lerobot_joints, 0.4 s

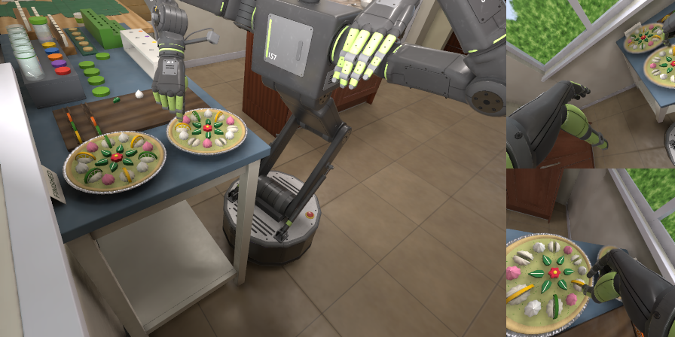R joints 111 38 -108 112 86 -48 33, 461 -47 941, -3 -1 -100, 69 72 -3, 7, tips 15 31 124, 16 63 126, 6 44 68, -10 41 60, -22 40 55. L joints 113 77 -51 128 104 -112 53, 297 308 1145, 0 0 -100, -100 0 0, 96, tips 15 12 123, 21 -106 124, 4 -106 125, -13 -107 122, -28 -104 102. Torso joints 339. Base. Camera 809 503 1339, -57 -47 -68, -69 72 8
{"right_j1.pos": 111.3, "right_j2.pos": 37.6, "right_j3.pos": -107.9, "right_j4.pos": 111.7, "right_j5.pos": 86.3, "right_j6.pos": -47.8, "right_j7.pos": 32.5, "right_grip.pos": 7, "right_thumb_x.pos": 15.5, "right_thumb_y.pos": 31.2, "right_thumb_z.pos": 124.4, "right_index_x.pos": 15.7, "right_index_y.pos": 62.6, "right_index_z.pos": 125.7, "right_middle_x.pos": 6.5, "right_middle_y.pos": 43.8, "right_middle_z.pos": 67.9, "right_ring_x.pos": -9.8, "right_ring_y.pos": 41.1, "right_ring_z.pos": 60.2, "right_little_x.pos": -21.9, "right_little_y.pos": 40.2, "right_little_z.pos": 54.8, "left_j1.pos": 112.8, "left_j2.pos": 76.6, "left_j3.pos": -50.9, "left_j4.pos": 127.7, "left_j5.pos": 103.5, "left_j6.pos": -111.9, "left_j7.pos": 52.6, "left_grip.pos": 100, "left_thumb_x.pos": 15.1, "left_thumb_y.pos": 12.0, "left_thumb_z.pos": 123.1, "left_index_x.pos": 21.1, "left_index_y.pos": -105.7, "left_index_z.pos": 124.2, "left_middle_x.pos": 4.0, "left_middle_y.pos": -106.2, "left_middle_z.pos": 125.3, "left_ring_x.pos": -12.5, "left_ring_y.pos": -106.9, "left_ring_z.pos": 121.5, "left_little_x.pos": -28.1, "left_little_y.pos": -104.4, "left_little_z.pos": 102.2, "t1.pos": 338.5, "forward.pos": 0.0, "left.pos": 0.0, "turn_left.pos": 0.0}

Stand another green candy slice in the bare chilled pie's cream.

{"right_j1.pos": 112.9, "right_j2.pos": 39.0, "right_j3.pos": -109.7, "right_j4.pos": 107.3, "right_j5.pos": 82.6, "right_j6.pos": -50.9, "right_j7.pos": 42.3, "right_grip.pos": 9, "right_thumb_x.pos": 15.4, "right_thumb_y.pos": 30.1, "right_thumb_z.pos": 124.4, "right_index_x.pos": 15.1, "right_index_y.pos": 63.8, "right_index_z.pos": 125.4, "right_middle_x.pos": 6.5, "right_middle_y.pos": 43.7, "right_middle_z.pos": 72.3, "right_ring_x.pos": -9.7, "right_ring_y.pos": 40.9, "right_ring_z.pos": 65.2, "right_little_x.pos": -21.6, "right_little_y.pos": 39.9, "right_little_z.pos": 58.3, "left_j1.pos": 112.8, "left_j2.pos": 76.6, "left_j3.pos": -50.9, "left_j4.pos": 127.7, "left_j5.pos": 103.5, "left_j6.pos": -111.9, "left_j7.pos": 52.6, "left_grip.pos": 100, "left_thumb_x.pos": 15.1, "left_thumb_y.pos": 12.0, "left_thumb_z.pos": 123.1, "left_index_x.pos": 21.1, "left_index_y.pos": -105.6, "left_index_z.pos": 124.2, "left_middle_x.pos": 4.0, "left_middle_y.pos": -106.2, "left_middle_z.pos": 125.3, "left_ring_x.pos": -12.5, "left_ring_y.pos": -106.9, "left_ring_z.pos": 121.5, "left_little_x.pos": -28.1, "left_little_y.pos": -104.4, "left_little_z.pos": 102.2, "t1.pos": 338.7, "forward.pos": 0.0, "left.pos": 0.0, "turn_left.pos": 0.0}
